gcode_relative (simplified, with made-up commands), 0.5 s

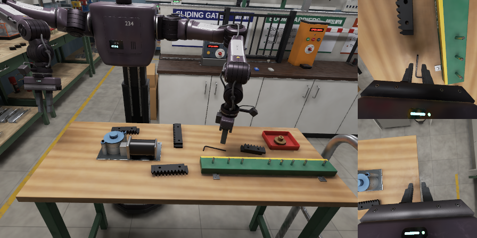R 452 -249 168, 38 0 -93, 1 -100 0, 22. L 471 451 63, 0 0 -100, 95 -32 0, 22. Base. Camera 1147 228 587, -84 4 -54, 2 100 5

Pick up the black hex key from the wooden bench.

T2 G91 G1 X-0.2 Y0.8 Z-8.2
